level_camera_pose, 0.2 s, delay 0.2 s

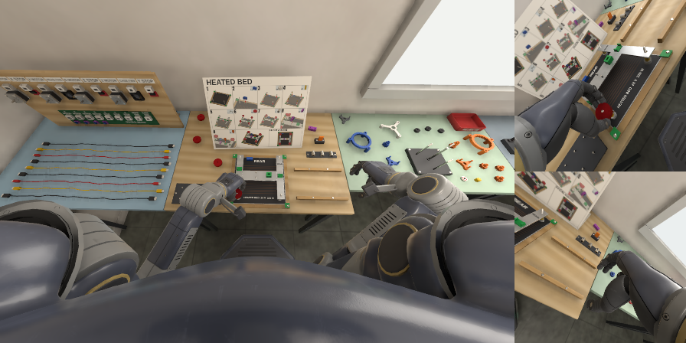R 340 532 227, 0 100 0, 0 0 100, 67, tips 15 5 124, 24 87 125, 6 88 125, -10 40 66, -21 40 59. L -79 623 226, 0 100 1, -48 1 -88, 29, tips 16 -24 124, 25 -69 125, 6 -67 124, -10 -43 56, -22 -42 51. Base. Head 0 63. Camera 685, 0 89 46, 100 0 0
R585633307500600500500500600067t500500500i500500500m500500500r500500500l500500500 L480656307500600501452501412029t500500500i500500500m500500500r500500500l500500500 B500500500 E500500

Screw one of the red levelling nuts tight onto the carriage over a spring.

L481656307500600501434500425014t502459482i496520493m500515494r500501501
